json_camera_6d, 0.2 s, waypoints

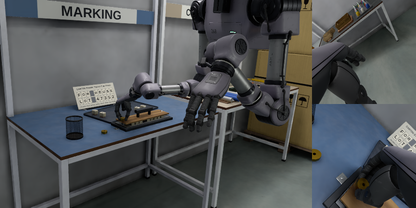R -166 69 1444, -5 97 25, -87 -17 47, 20, tips 15 30 124, 22 64 125, 5 65 125, -12 43 56, -28 40 51. L 124 46 783, -5 97 25, 65 -16 74, 96, tips 15 12 123, 26 -105 124, 5 -106 125, -16 -106 122, -40 -102 103. Base. Camera 501, 5 -96 -26
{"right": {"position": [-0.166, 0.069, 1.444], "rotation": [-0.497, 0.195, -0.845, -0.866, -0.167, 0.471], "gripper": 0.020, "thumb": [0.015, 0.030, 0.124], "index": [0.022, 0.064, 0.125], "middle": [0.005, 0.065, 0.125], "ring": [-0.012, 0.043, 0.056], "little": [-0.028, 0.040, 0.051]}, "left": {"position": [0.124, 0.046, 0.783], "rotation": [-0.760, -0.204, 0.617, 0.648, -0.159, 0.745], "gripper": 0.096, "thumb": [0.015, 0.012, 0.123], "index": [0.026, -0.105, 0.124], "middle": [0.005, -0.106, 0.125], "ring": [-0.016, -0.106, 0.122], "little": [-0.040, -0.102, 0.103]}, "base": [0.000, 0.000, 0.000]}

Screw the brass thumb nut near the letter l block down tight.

{"right": {"position": [-0.167, 0.069, 1.444], "rotation": [-0.846, 0.100, -0.524, -0.531, -0.250, 0.810], "gripper": 0.005, "thumb": [0.018, 0.053, 0.116], "index": [0.021, 0.052, 0.121], "middle": [0.005, 0.053, 0.120], "ring": [-0.012, 0.042, 0.056], "little": [-0.027, 0.039, 0.052]}, "left": {"position": [0.124, 0.046, 0.783], "rotation": [-0.751, -0.204, 0.628, 0.659, -0.164, 0.734], "gripper": 0.096, "thumb": [0.015, 0.012, 0.123], "index": [0.026, -0.105, 0.124], "middle": [0.005, -0.106, 0.125], "ring": [-0.016, -0.106, 0.122], "little": [-0.040, -0.102, 0.103]}, "base": [0.000, 0.000, -0.001]}
